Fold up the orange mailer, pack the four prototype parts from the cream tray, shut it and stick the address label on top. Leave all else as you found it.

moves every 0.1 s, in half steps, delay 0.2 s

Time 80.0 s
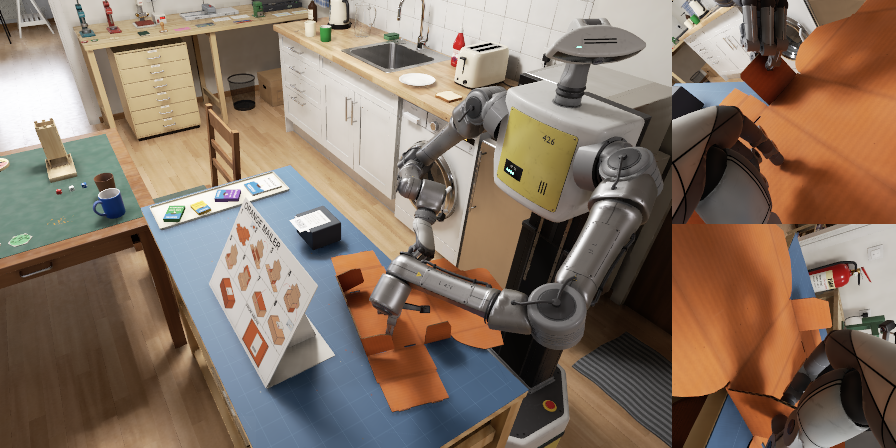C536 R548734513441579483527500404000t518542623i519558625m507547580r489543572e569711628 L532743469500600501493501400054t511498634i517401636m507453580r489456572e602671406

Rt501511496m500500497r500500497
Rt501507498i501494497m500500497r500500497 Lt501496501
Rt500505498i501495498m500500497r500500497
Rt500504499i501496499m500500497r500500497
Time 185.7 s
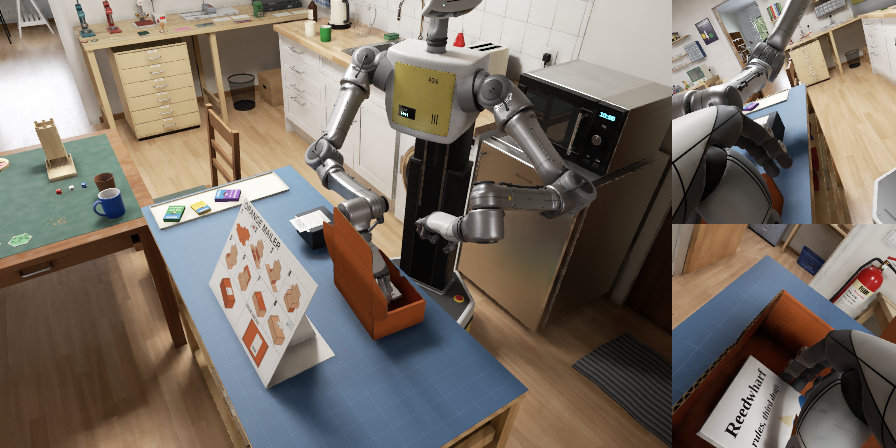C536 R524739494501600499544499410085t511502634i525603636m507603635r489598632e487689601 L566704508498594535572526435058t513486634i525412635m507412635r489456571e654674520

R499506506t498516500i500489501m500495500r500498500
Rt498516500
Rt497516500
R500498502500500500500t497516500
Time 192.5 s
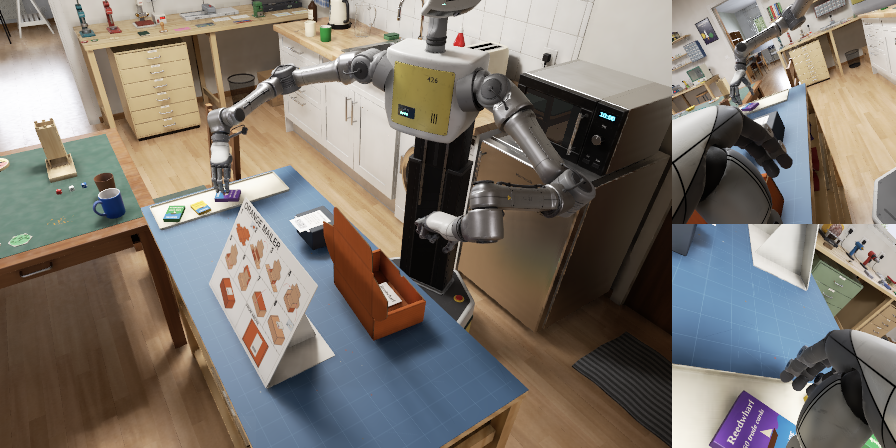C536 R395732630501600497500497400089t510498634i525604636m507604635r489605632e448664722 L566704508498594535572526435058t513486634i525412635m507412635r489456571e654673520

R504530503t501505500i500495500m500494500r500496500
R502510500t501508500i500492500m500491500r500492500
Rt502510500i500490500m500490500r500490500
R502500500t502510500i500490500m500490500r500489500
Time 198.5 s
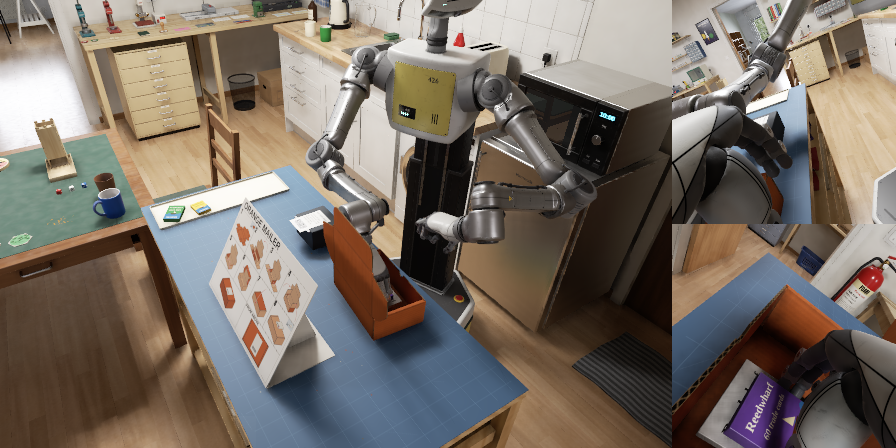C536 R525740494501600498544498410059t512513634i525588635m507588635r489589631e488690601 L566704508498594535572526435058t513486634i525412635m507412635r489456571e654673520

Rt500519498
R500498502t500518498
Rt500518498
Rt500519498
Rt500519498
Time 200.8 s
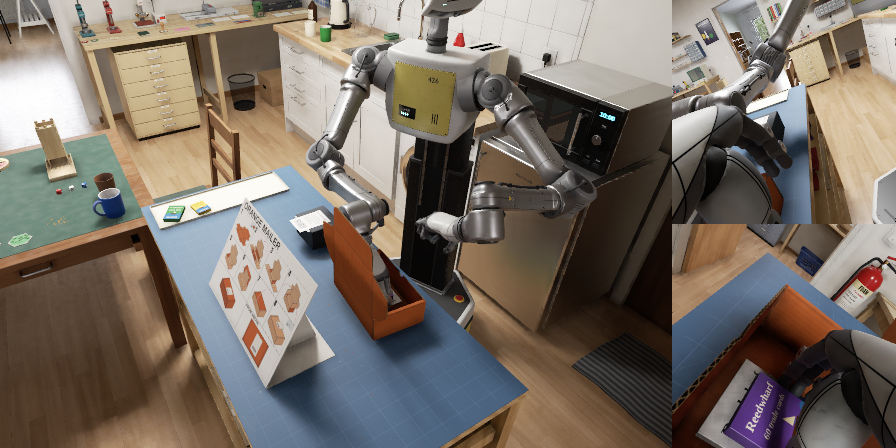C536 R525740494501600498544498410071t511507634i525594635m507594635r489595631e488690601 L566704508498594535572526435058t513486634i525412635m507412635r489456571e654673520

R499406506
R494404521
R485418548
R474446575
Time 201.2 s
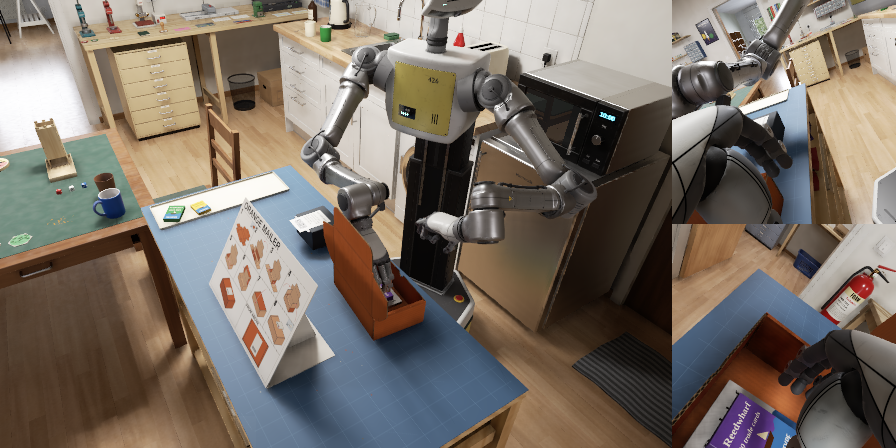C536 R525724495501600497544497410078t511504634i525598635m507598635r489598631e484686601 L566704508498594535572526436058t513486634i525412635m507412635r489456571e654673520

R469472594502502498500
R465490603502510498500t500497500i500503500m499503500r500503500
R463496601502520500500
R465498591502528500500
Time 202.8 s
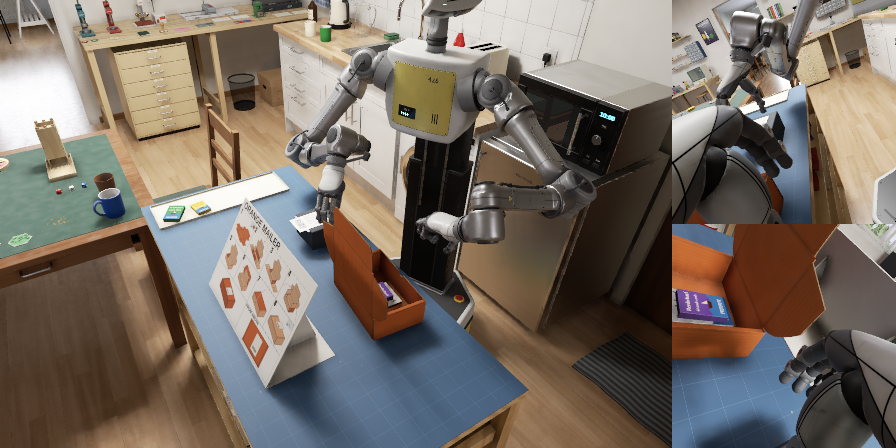C536 R493713555499600497463497407083t511501634i525601635m506601635r489601631e465706647 L566704508497594535572526436058t513486634i525412635m507412635r489456571e654673520

R396504536502526500500
R396504534502524502500
R396502534500526502500
R396502534500526502500
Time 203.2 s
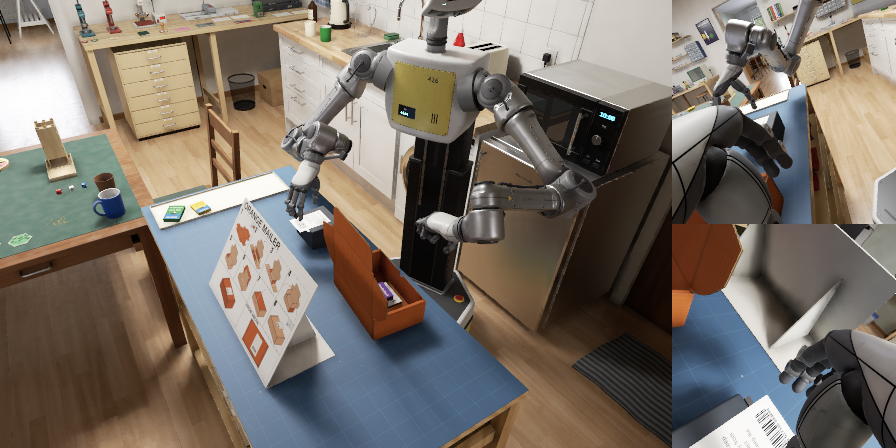C536 R471714563499600498444498417083t511501634i525601635m506601635r489601631e461705659 L566704508498594535572526436058t513486634i525412635m507412635r489456571e654673520

R396504534500524502500e479482539
R396504534500526502500e479480535
R397502532500526502500
R399502532500524502500
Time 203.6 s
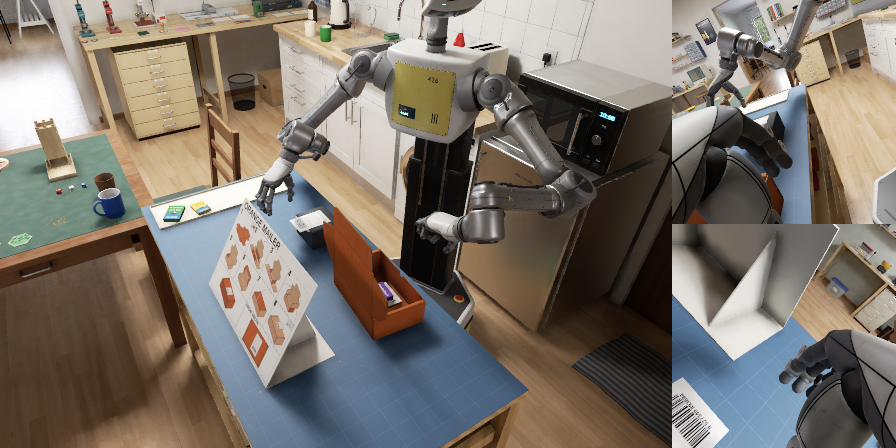C536 R448715570499600498429498429083t511501634i525601635m506601635r489601631e456702669 L566704508498594535572526436058t513486634i525412635m507412635r489456571e654673520

R399504532500524502500
R399504532500526502500
R399502532500526502500
R399502532500526502500e483480505
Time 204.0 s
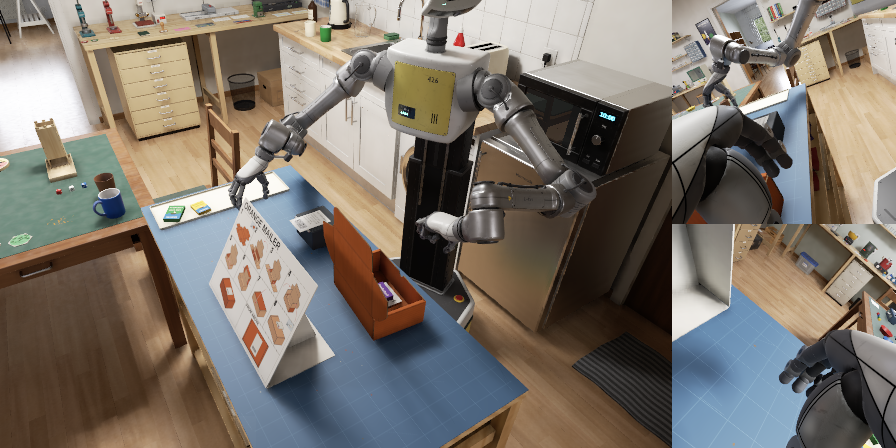C536 R425716577498600499417498444083t511501634i525601635m506601635r489601631e453699675 L566704508498594535572526436058t513486634i525412635m507412635r489456571e654673520

R399502532500526502500e482478501
R399504532500524502500
R397502532500524502500
R399502531500524502500
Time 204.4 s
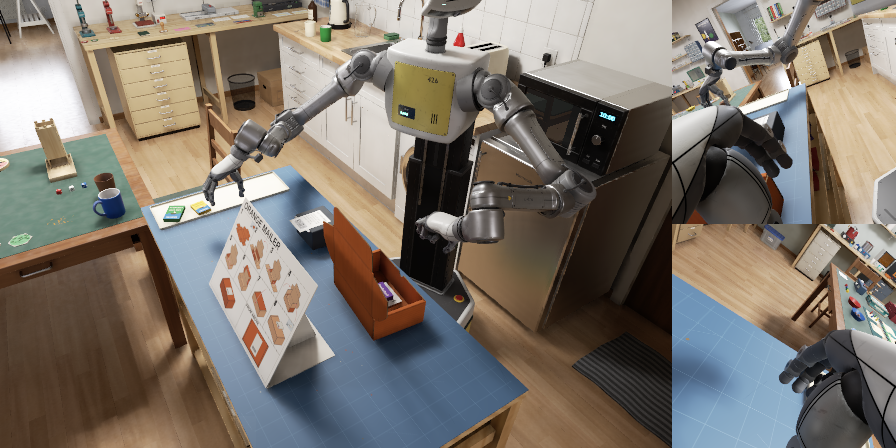C536 R402717584498600499408498461083t511501634i525601635m506601635r489601631e450695677 L566704508498594535572526435058t513486634i525412635m507412635r489456571e654673520

R399502531500526502500
R399502531500526502500
R399502532500526502500e481470468
R399502531499524504500e480466464
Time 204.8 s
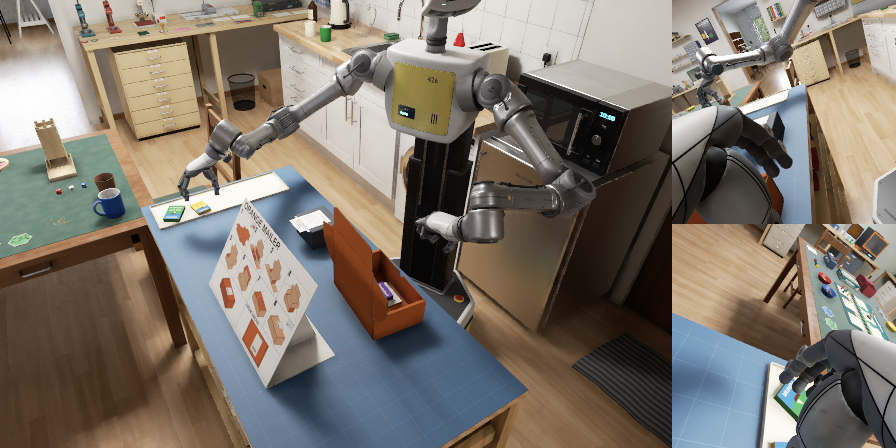C536 R379718591499600500402499480083t511501634i525601635m506601635r489601631e447690674 L566704508498594535572526435058t513486634i525412635m507412635r489456571e654673520

R399500531499524504500
R429500524499518504500
R472498511
R498498502501502504500
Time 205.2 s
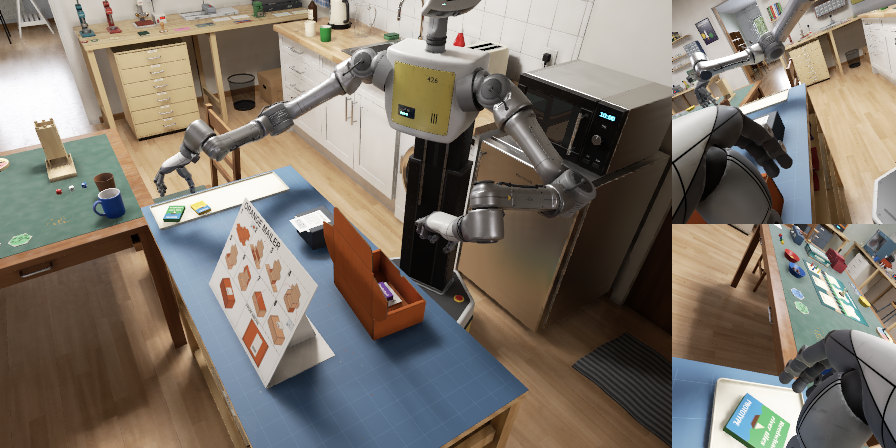C536 R357718598499600500400499498083t511501634i525601635m506601635r489601631e442683666 L566704508498594535572526435058t513486634i525412635m507412635r489456571e654673520

hold
hold
R492520501500502500500
R477552502
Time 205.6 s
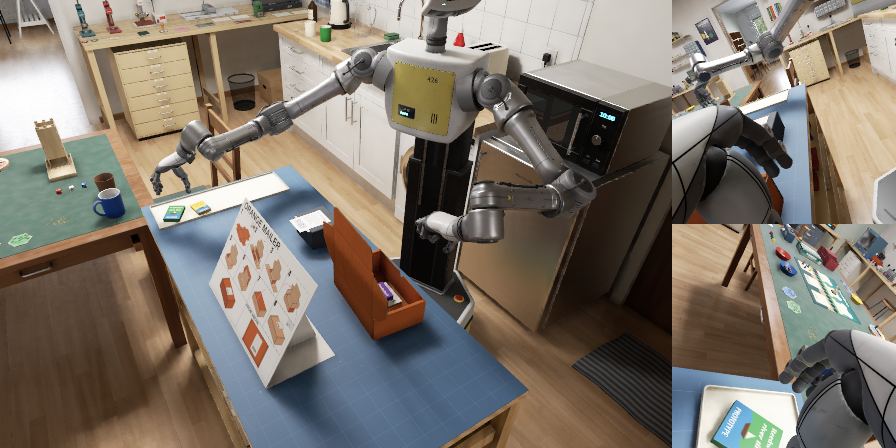C536 R355718598497600500400497500083t511501634i525601635m506601635r489601631e442682664 L566704508498594535572526435058t513486634i525412635m507412635r489456571e654673520

R475568504500504500500
R484568501
R494564501
R502560502r500499500
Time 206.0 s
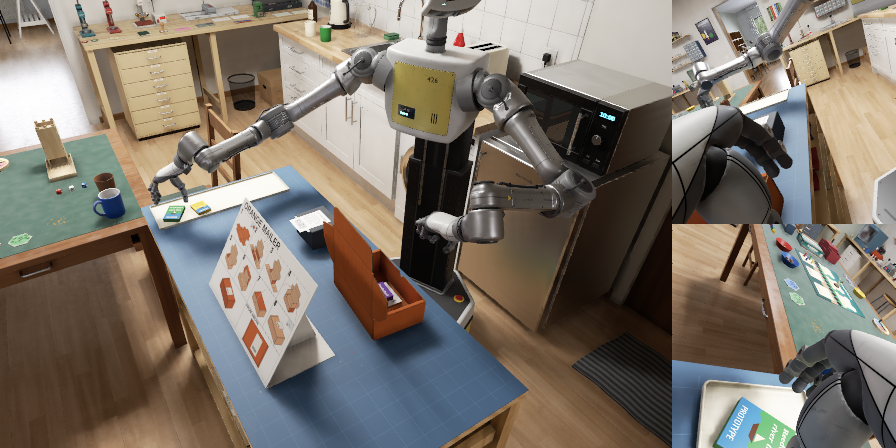C536 R351730599498600500400498502083t511501634i525601635m506601635r489601631e443683660 L566704508498594535572526435058t513486634i525412635m507412635r489456571e654673520

R502542502t501503500i500496500m500496500r500496500
R502518502t501507500i500493500m500493500r500492500
R502504502t502510500i500490500m500490500r500490500
R504500503t502511500i500489500m500489500r500489500
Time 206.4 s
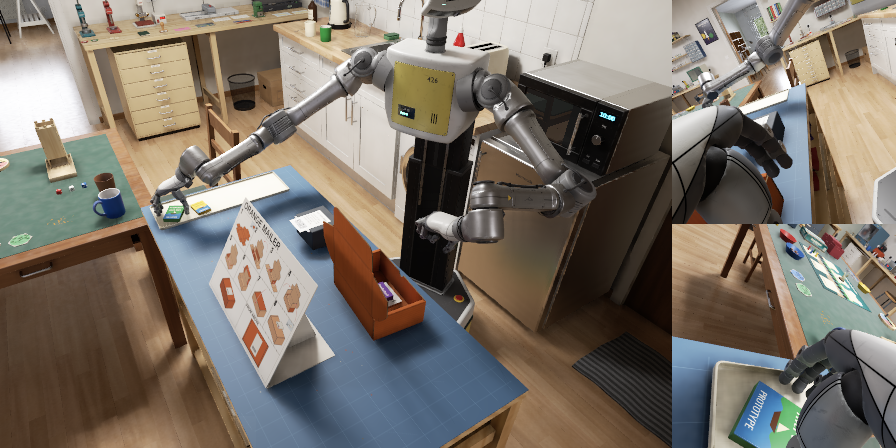C536 R350741598498600500400498502080t511503634i525599635m506599635r489599631e445686656 L566704508498594535572526435058t513486634i525412635m507412635r489456571e654673520

R504500501t502511500i500489500m500489500r500489500
R502500502t500501500i500499500m500499500r500495500
Rt500506500i499497500m500499500r500499500
R504498503t501514498i499494499m500498499r500499500
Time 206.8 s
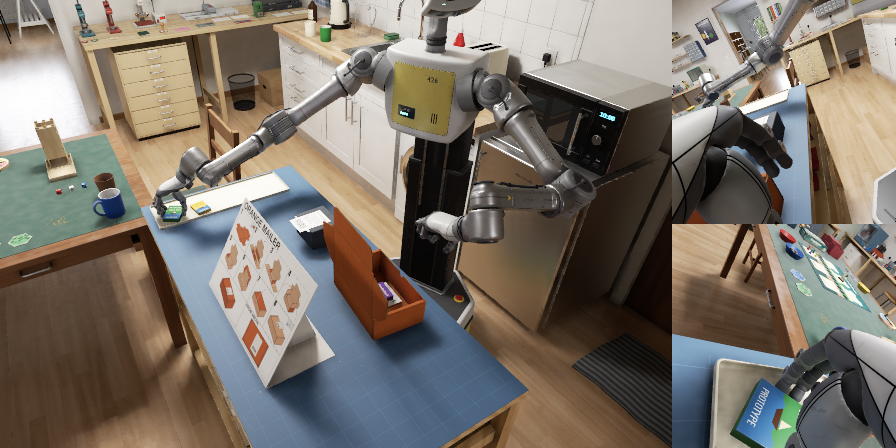C536 R350742598497600500400497502056t513514634i525586635m506586635r489586631e446686655 L566704508498594535572526435058t513486634i525412635m507412635r489456571e654673520

R504488503t501517498i499491499m500496499r500498500
R502476502t500515498r500497500
R502454500t501517498i500489499m500493499
R502432500t501517498
R502442500t501517498e487478506
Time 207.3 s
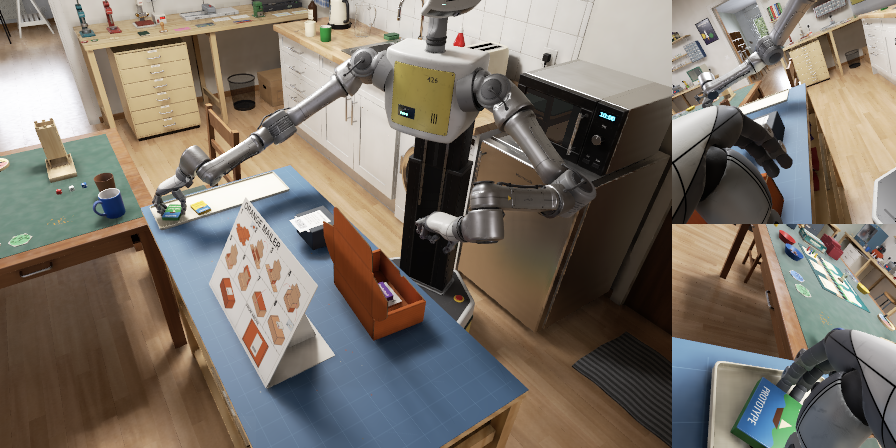C536 R350740599497600500400497502054t513516634i524586635m506587635r489586631e445686656 L566704508498594535572526435058t513486634i525412635m507412635r489456571e654673520

R502472502t501518498m500495500r500497499
Rt501518497m500495499
Rt501518497
Rt501518497r500497500
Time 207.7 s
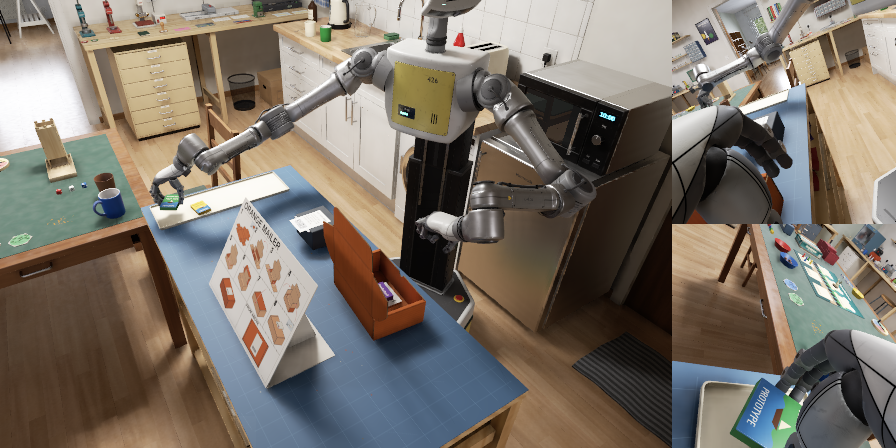C536 R350730599497600500400497502053t513516634i525585635m506585635r489586631e443683659 L566704508498594535572526435058t513486634i525412635m507412635r489456571e654673520

R515470495t501518497
R535430484t501518497
R559420478500494500500t501518497
R580438472500486500500t501518497
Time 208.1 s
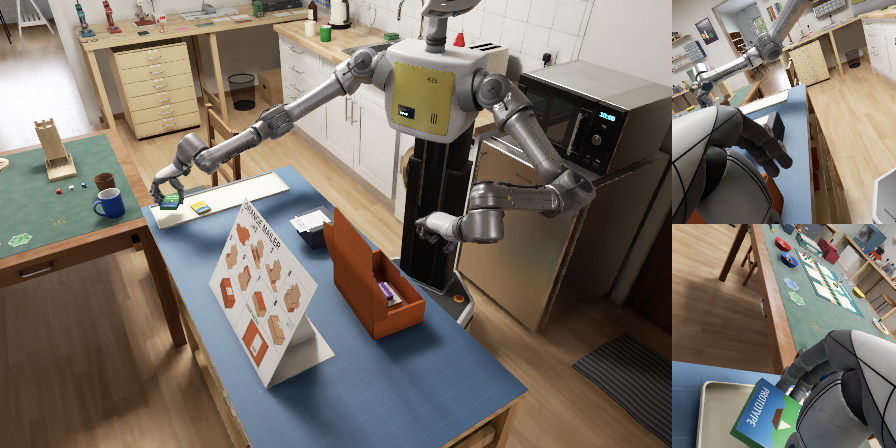C536 R351728598497600500400497502053t513516634i525585635m506585635r489586631e443683660 L566704508498594535572526435058t513486634i525412635m507412635r489456571e654673520

R597462471500480498500t501518498
R605484470500476498500t501518498e513524529
R607496471500474498500t501518498
R609498473501474496500t501518497
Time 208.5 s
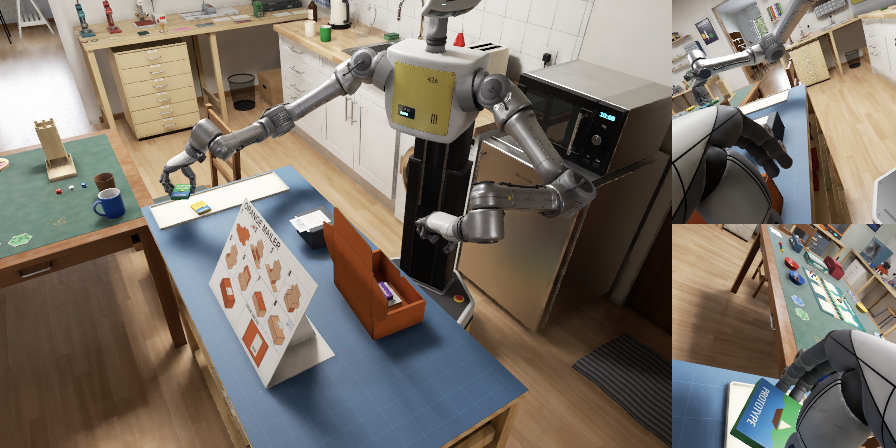C536 R367714592496600500400496493053t513516634i525585635m506585635r489586631e444685666 L566704508498594535572526436058t513486634i525412635m507412635r489456571e654673520

R611498471501472496500t501518497
R609498471500472498500t501518497
R609498471500474498500t501518497e513520504
R609498471500474498500t501518497e512518500
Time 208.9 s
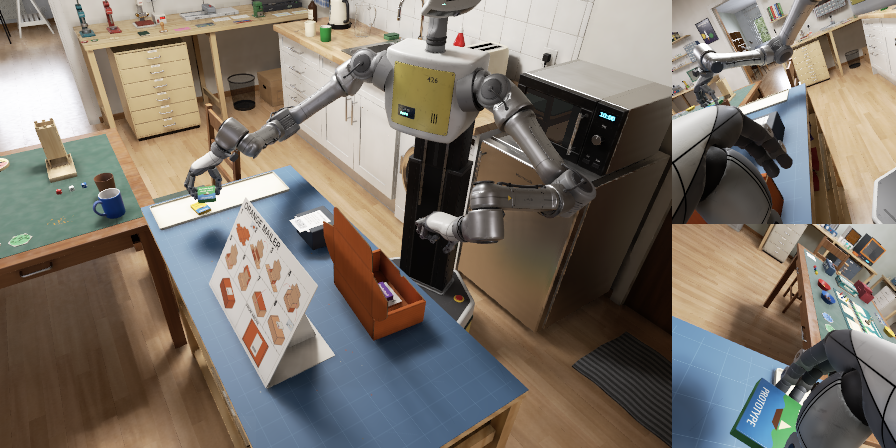C536 R390714585497600499404497474053t513516634i525585635m506585635r489586631e448692672 L566704508498594535572526435058t513486634i525412635m507412635r489456571e654673520

R609498473500472498500t501518497e515518495
R611498473501472496500t501518497e516518491
R611498473501472496500t501518498e515518484
R609498471500472498500t501518498e514518480
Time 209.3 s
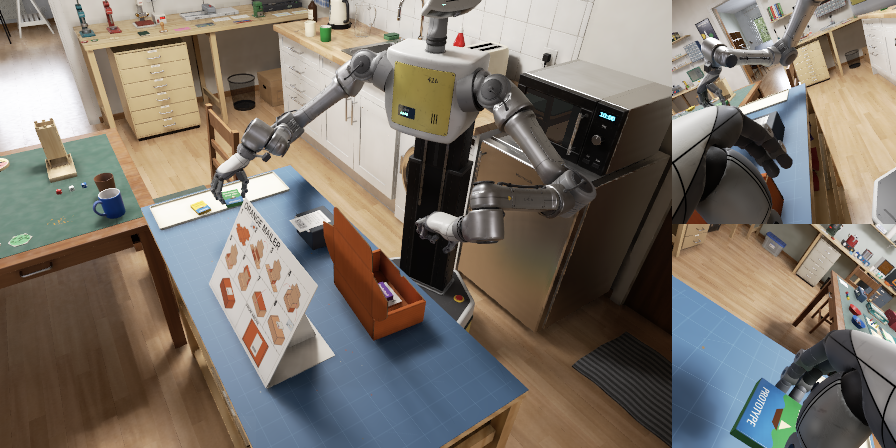C536 R414713579496600499411496455053t513516634i525585635m506585635r489586631e451696673 L566704508498594535572526435058t513486634i525412635m507412635r489456571e654673520

R609498471500474498500t501518498e515516474
R609496471500474498500t501518497
R609496471500472498500t501518497
R609498473500472498500t501518497
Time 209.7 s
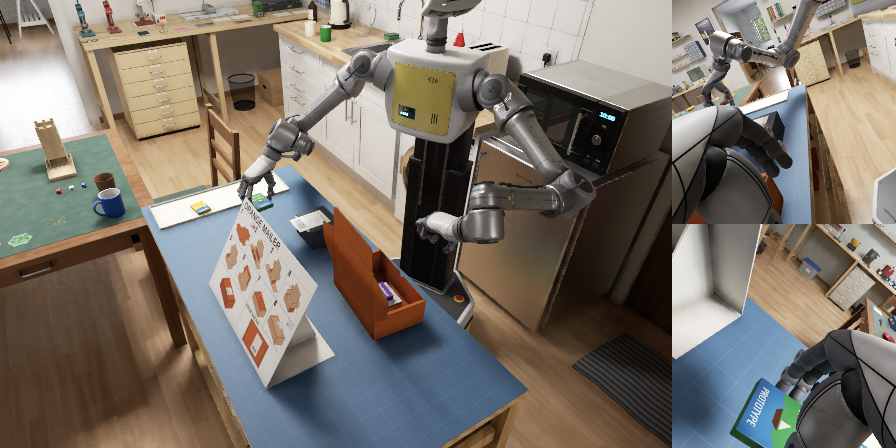C536 R437713572497600498421497438053t513516634i525585635m506585635r489586631e454700670 L566704508498594535572526435058t513486634i525412635m507412635r489456571e654673520

R609498473500472498500t501518497i499490499
R609496471500472498500t501518497
R609496471498474498500t501518497e519510453
R609498473498474498500t501518497
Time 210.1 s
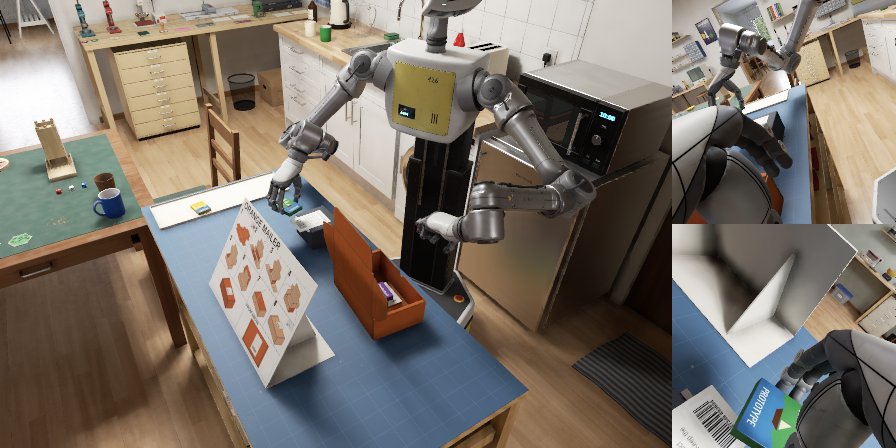C536 R461713566498600498436497423053t513516634i525585635m506585635r489586631e459704663 L566704508498594535572526435058t513486634i525412635m507412635r489456571e654673520

R605498470500472498500t501518497
R600496463500468498500t501518497
R592496454500462500500t501518498
R579498445500458500500t501518498
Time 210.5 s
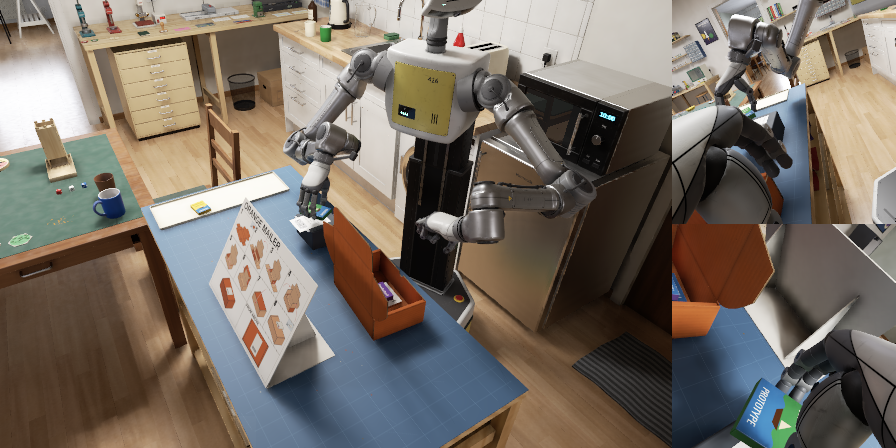C536 R485713559498600498453497412053t513516634i525585635m506585635r489586631e464707652 L566704508498594535572526435058t513486634i525412635m507412635r489456571e654673520

R566500437498454498500t500518497
R553500430498452498500t501518497
R544498427498450498500t501518497
R538498426498450498500t500518497
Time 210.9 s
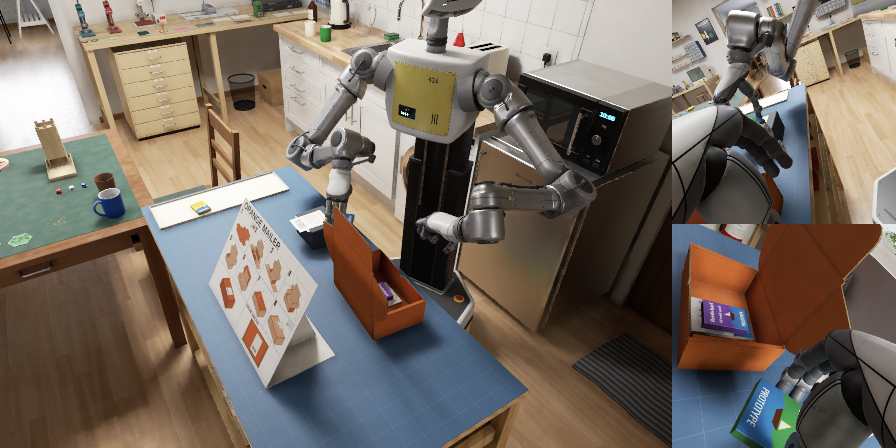C536 R503713546498600498482498402053t513516634i525585635m506585635r489585631e467704639 L566704508498594535572526435058t513486634i525412635m507412635r489456571e654673520

R536498423498450498500t500518497
R537498419496450497500t500518497r501497500
R536498411496458497500t500518497
R536498405496470497500t500518498
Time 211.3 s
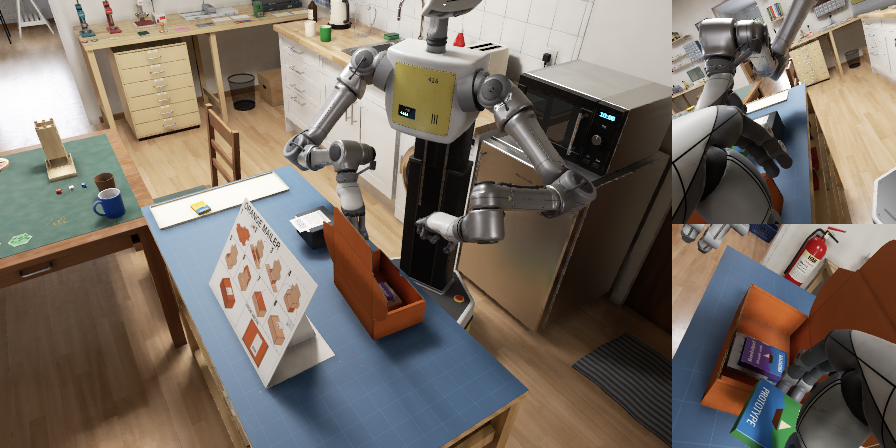C536 R512713529499600499520499402053t513516634i525585635m506585635r489585631e466696626 L566704508498594535572526435058t513486634i525412635m507412635r489456571e654673520

R535502399496482497500t500518498
R533506398t500518497
R527526418t500518497
R518554446t500518497
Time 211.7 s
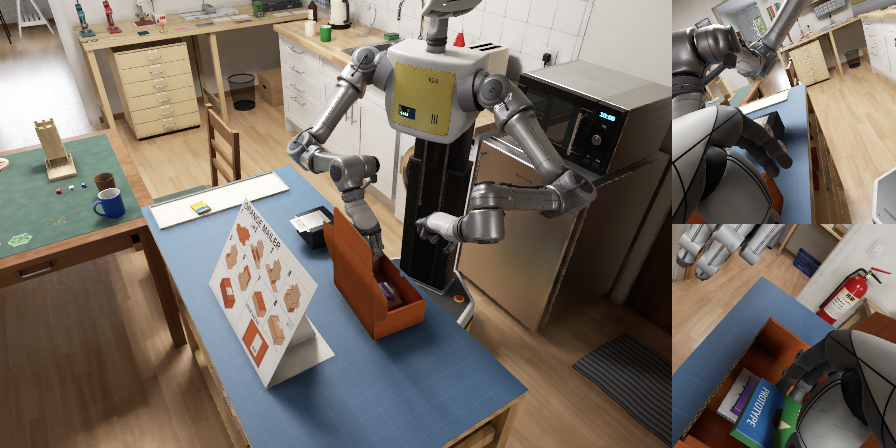C536 R520714508501600499544498410053t513516634i525585635m506585635r489585631e473686608 L566704508498594535572526435058t513486634i525412635m507412635r489456571e654673520

R507572473t500518497
R499574494t501518497
R495564503t501518497r500497499
R497548504t501518498
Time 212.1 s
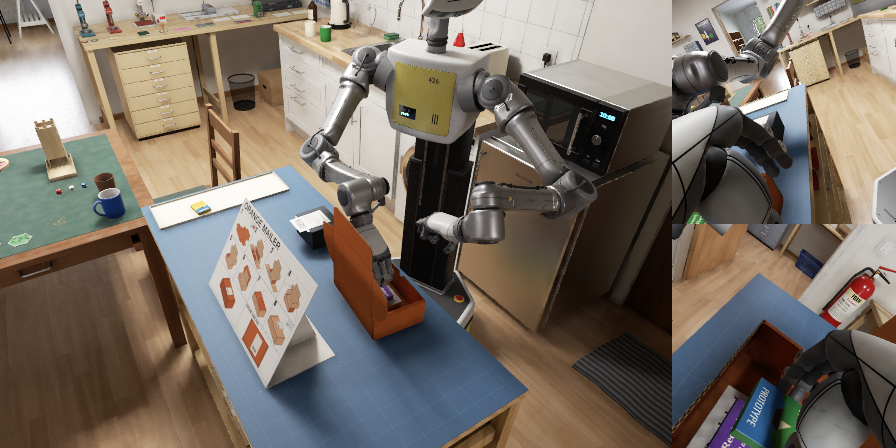C536 R525725494502600499544498410053t513516634i525585635m506585635r489585631e484685600 L566704508498594535572526435058t513486634i525412635m507412635r489456571e654673520

R500528502t501518498
R500510502t501518498
Rt501518498i499491499m500496500
Rt501519497
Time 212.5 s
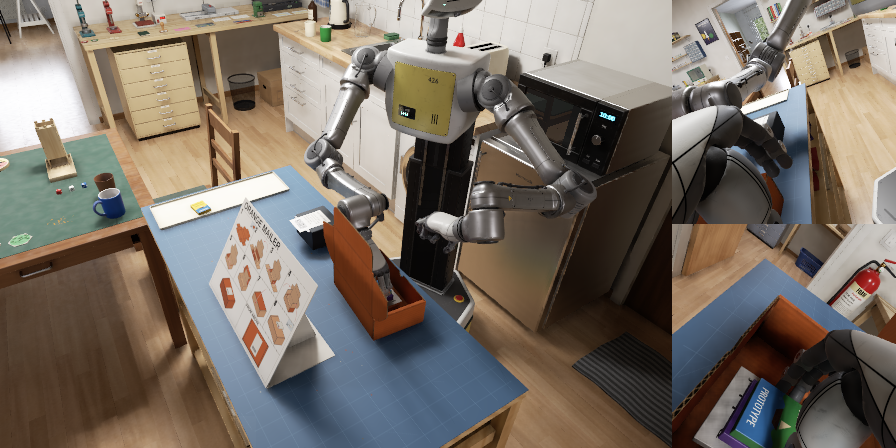C536 R525736494502600498544497410053t513515634i525584635m506585635r489585631e487689601 L566704508498594535572526435058t513486634i525412635m507412635r489456571e654673520

Rt501518498
Rt500508499i500496499m500498499r500499500
Rt500499500i501500500m500500499r500500501
Ri500501500m500501500r500501500
Rm500501500
Rt500499500i500501500m500501500r500501499
Ri500502500m500502500r500502500
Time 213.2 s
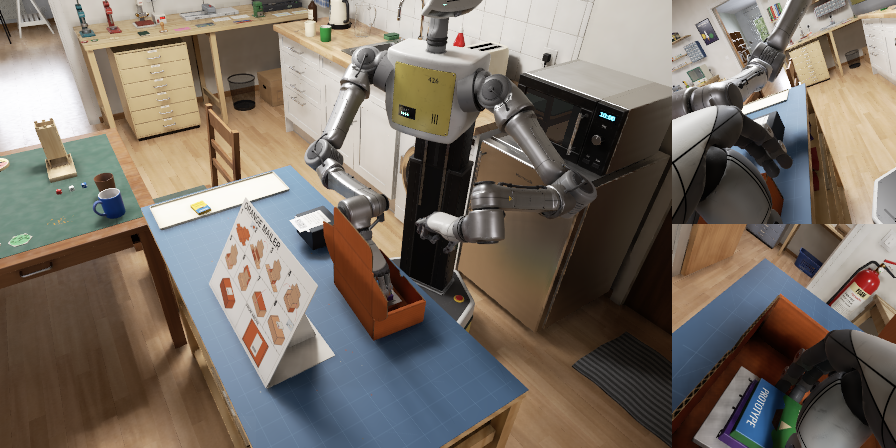C536 R525736494501600497544497410056t512513634i525585635m506586635r489586631e487689602 L566704508498594535572526436058t513486634i525412635m507412635r489456571e654674520

Rt499496500i500506500m500505500r500505500
Ri500505500
Rt500498500
hold
R499482504t500497500i500504500m500504500r500504500
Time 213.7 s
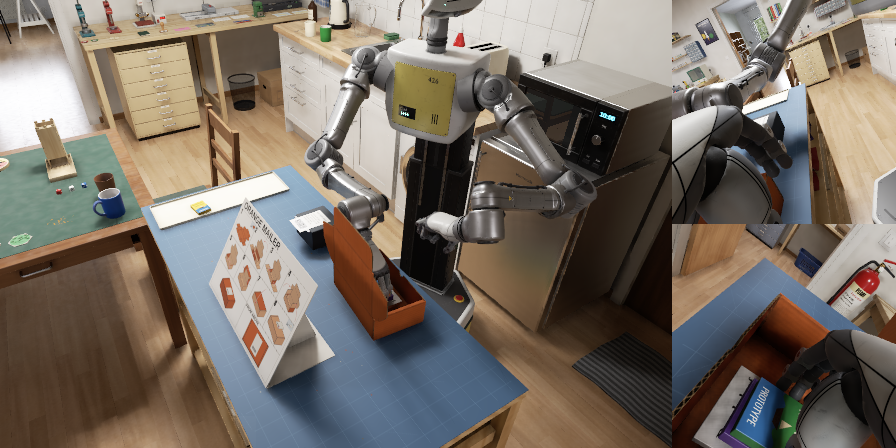C536 R525736494501600497544497410064t512510634i525591635m506591635r489590631e487689602 L566704508498594535572526435058t513486634i525412635m507412635r489456571e654673520

R499456504
R499428506e480466486
R496406509
R490414535
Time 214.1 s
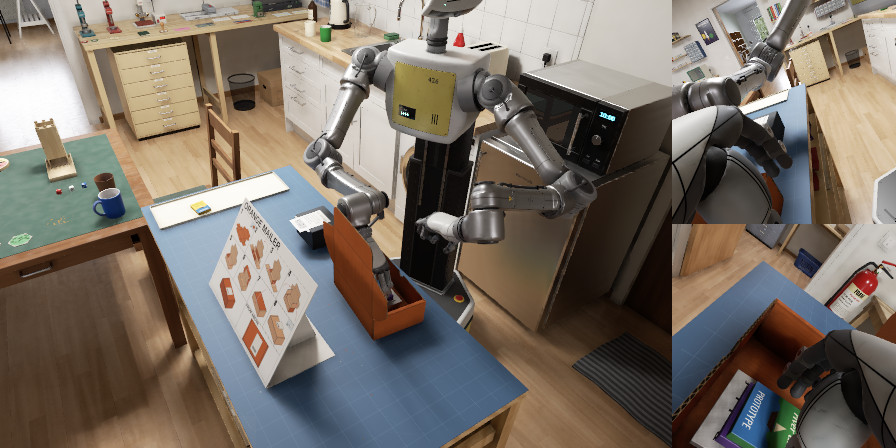C536 R525732494502600497544497410070t512508634i525594635m506594635r489594631e486688601 L566704508498594535572526436058t513486634i525412635m507412635r489456571e654673520

R479442569
R469470594502502500500
R463484603502504500500r500501500
R463492603502510498500
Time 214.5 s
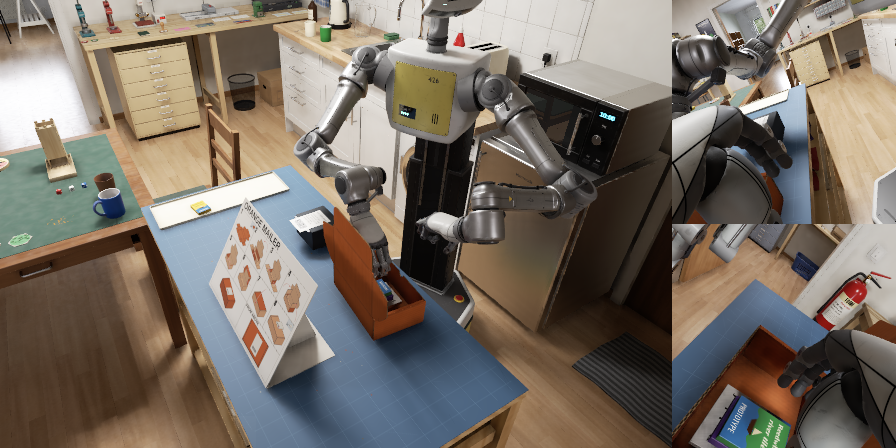C536 R522716501501600497543496410072t511507634i525595635m506595635r489595631e476684605 L566704507497594535572526436058t513486634i525412635m507412635r489456571e654673520

R461496601502520498500
R460498598502530500500
R458500596502534500500
R455500593502536498500
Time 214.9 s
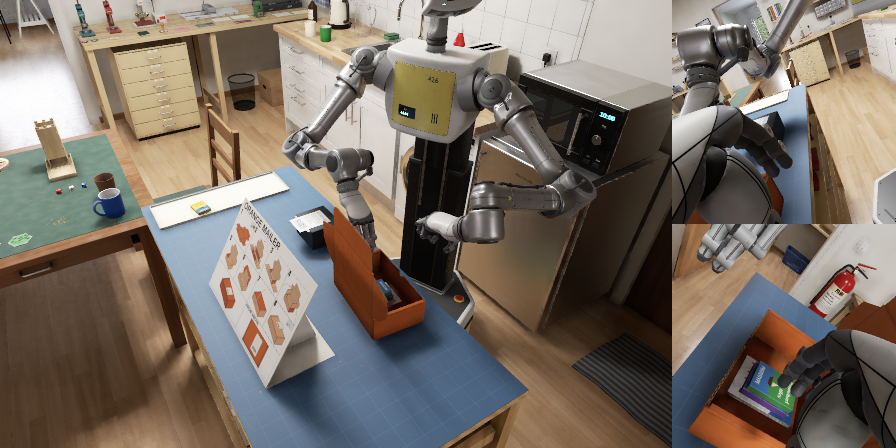C536 R514713523501600496535496406072t511507634i525595635m506595635r489596631e465692622 L566704508497594535572526436058t513486634i525412635m507412635r489456571e654673520

R451498593504536499500
R443500589504536501500
R434502584502534500500
R423502576502530500500
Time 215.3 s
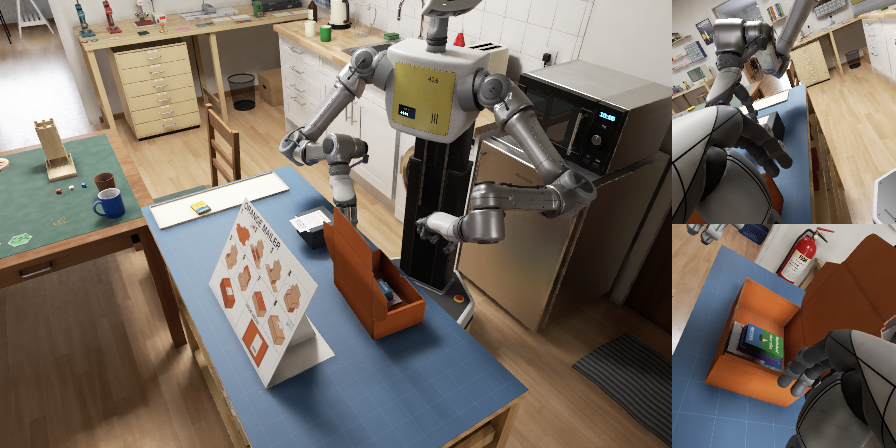C536 R504713544501600496509496400072t511507634i525595635m506595635r489596631e461699640 L566704508497594535572526436058t513486634i525412635m507412635r489456571e654673520

R413502568502526500500
R406504558502522500500
R401506551502520500500
R402506547502518502500
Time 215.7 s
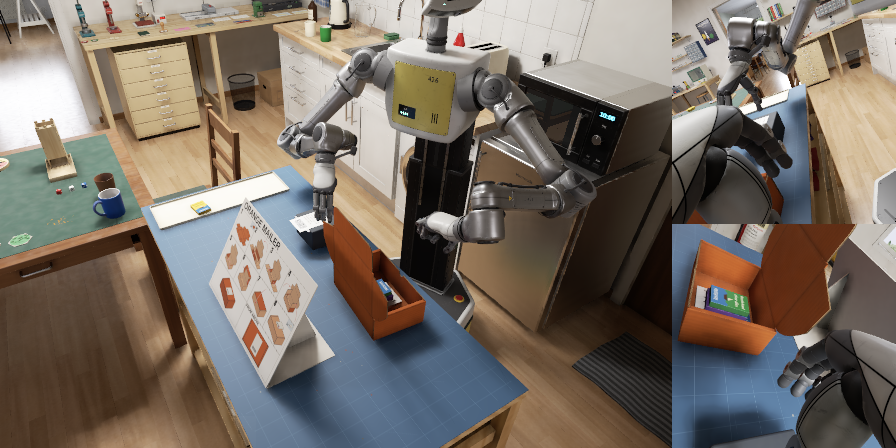C536 R488713560500600496486496401072t511507634i525595635m506595635r489596631e457701659 L566704508497594535572526436058t513486634i525412635m507412635r489456571e654673520

R402506547502518502500
R402504547500518500500
R402504547500518500500
R402504545500520502500
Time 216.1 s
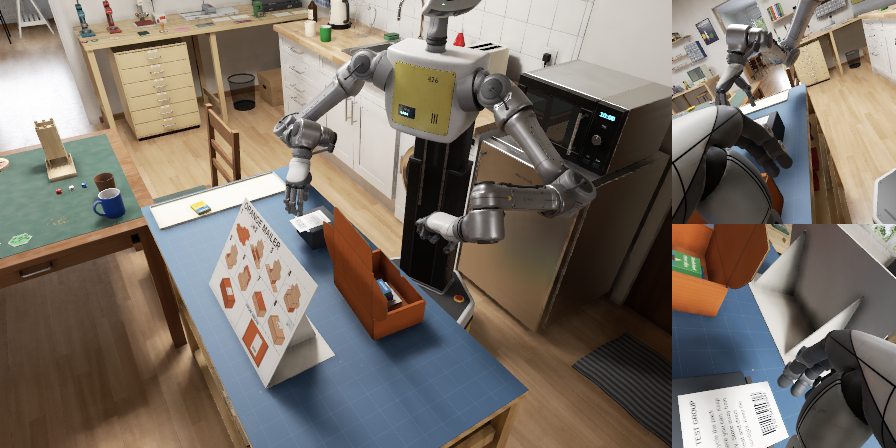C536 R466714570499600497472497404072t511507634i525595635m506595635r489596631e452698675 L566704508498594535572526436058t513486634i525412635m507412635r489456571e654673520

R402504545500520502500
R404504546500518502500
R404504548502518502500
R402502547502518502500
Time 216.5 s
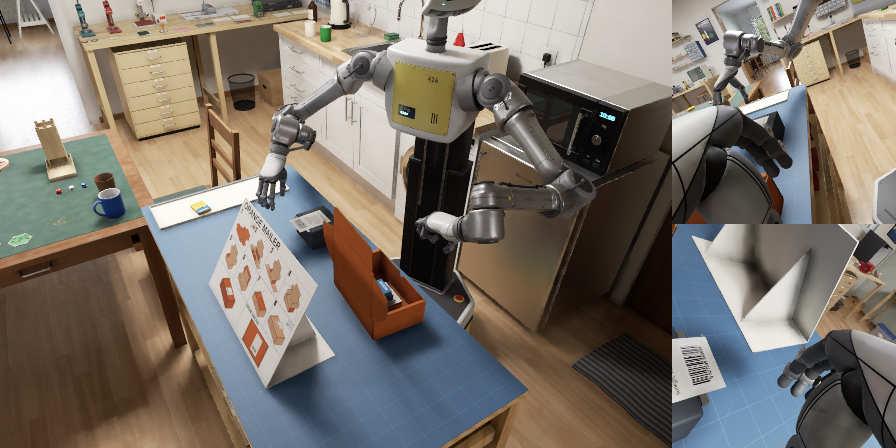C536 R445715580499600497458497409072t511507634i525595635m506595635r489596631e450693689 L566704508498594535572526436058t513486634i525412635m507412635r489456571e654673520

R404502546500518500500
R404504546500518500500
R404504546500518502500
R404502546500518502500
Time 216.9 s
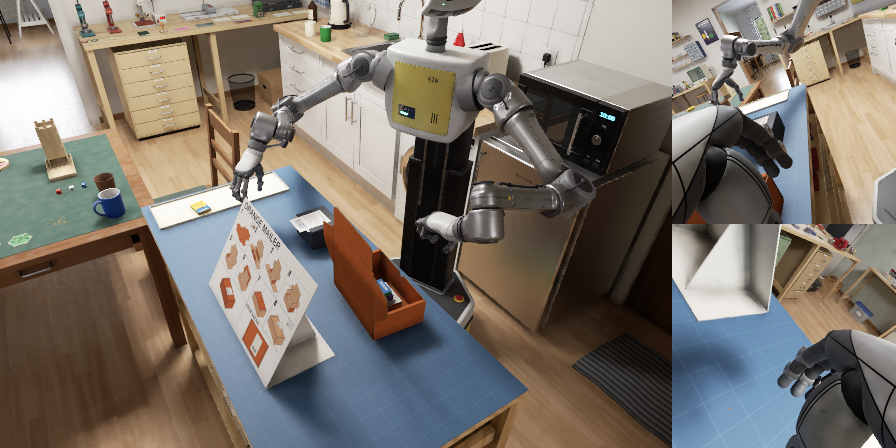C536 R423716590499600498447498415072t511507634i525595635m506595635r489596631e449687698 L566704508498594535572526436058t513486634i525412635m507412635r489456571e654673520

R404502546500518502500
R404502546500520502500
R404504546500520502500
R405504544500518502500
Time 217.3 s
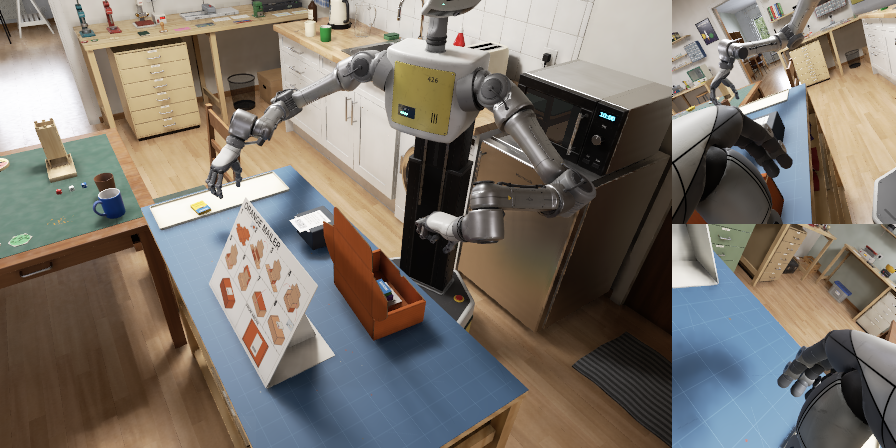C536 R401717600499600498436498423072t511507634i525595635m506595635r489596631e448683703 L566704508498594535572526436058t513486634i525412635m507412635r489456571e654673520

R405502544500518502500
R431500532500514502500
R473500515
hold
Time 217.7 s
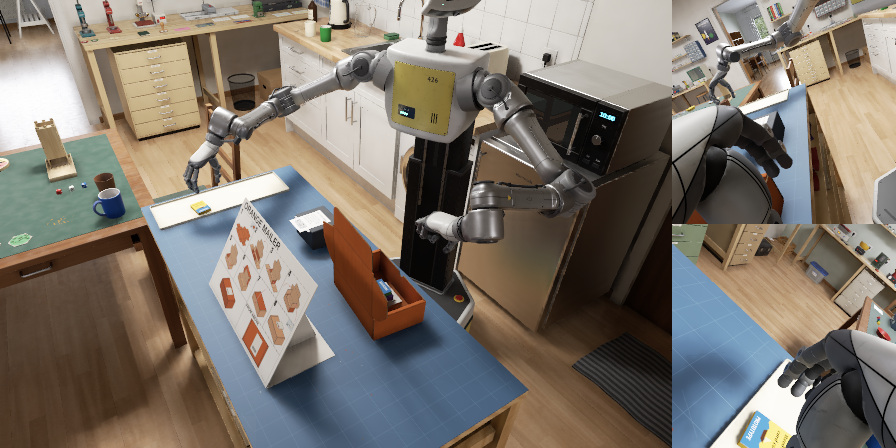C536 R380719610499600498425497433072t511507634i525595635m506595635r489596631e446680703 L566704508498594535572526435058t513486634i525412635m507412635r489456571e654673520

R504496501
hold
hold
R496532491
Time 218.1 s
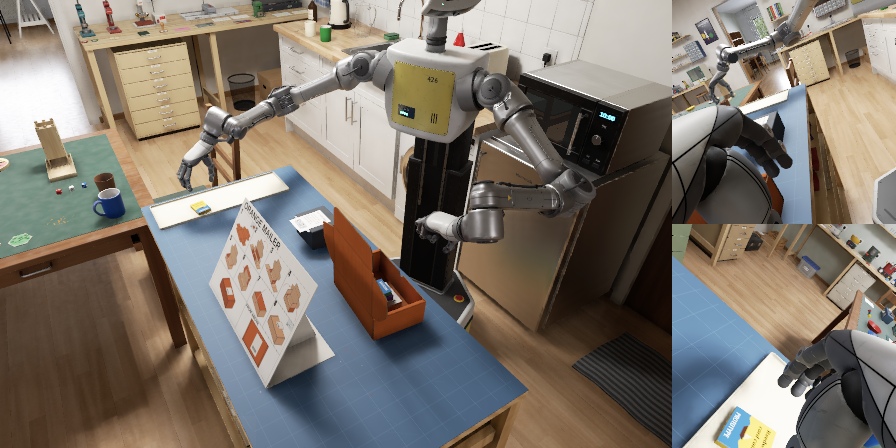C536 R376719612498600498424497435072t511507634i525595635m506595635r489596631e446680702 L566704508498594535572526435058t513486634i525412635m507412635r489456571e654673520

R491564482
R491574482
R492570486500502502500
R496564491
